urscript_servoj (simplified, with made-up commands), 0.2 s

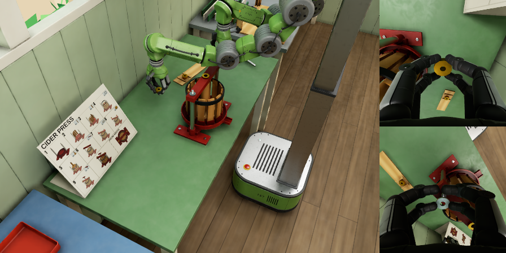R joints -49 -1 68 50 111 159 19, 381 148 300, 0 0 -100, -77 64 0, 2, tips 18 -12 128, 18 6 127, -18 17 131, -18 -18 131. L joints 24 28 24 53 131 134 -71, 573 420 219, 0 0 -100, 100 5 0, 6, tips 18 12 145, 18 -11 145, -18 -11 145, -18 11 145. Torso joints 802. Base. Camera -85 1401 1228, 31 -61 -73, -89 -45 0
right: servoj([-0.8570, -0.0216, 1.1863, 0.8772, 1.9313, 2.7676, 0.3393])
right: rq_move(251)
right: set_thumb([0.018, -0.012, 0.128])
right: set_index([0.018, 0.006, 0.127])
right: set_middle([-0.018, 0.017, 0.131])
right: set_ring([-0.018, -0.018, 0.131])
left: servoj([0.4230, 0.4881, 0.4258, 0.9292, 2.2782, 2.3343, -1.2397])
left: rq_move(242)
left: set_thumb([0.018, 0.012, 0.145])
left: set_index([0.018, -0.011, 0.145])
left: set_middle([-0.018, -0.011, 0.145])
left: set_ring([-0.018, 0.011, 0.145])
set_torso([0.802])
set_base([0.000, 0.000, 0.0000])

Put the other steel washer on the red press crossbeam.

right: servoj([-0.8574, -0.0342, 1.2257, 0.8268, 1.9736, 2.7246, 0.3799])
right: set_index([0.018, 0.006, 0.126])
right: set_middle([-0.018, 0.008, 0.126])
right: set_ring([-0.018, -0.008, 0.126])
left: servoj([0.4230, 0.4958, 0.4029, 0.9465, 2.2760, 2.3375, -1.2419])
left: rq_move(255)
left: set_thumb([0.017, -0.001, 0.140])
left: set_index([0.019, 0.007, 0.137])
left: set_middle([-0.017, 0.007, 0.137])
left: set_ring([-0.017, -0.006, 0.137])
set_torso([0.803])
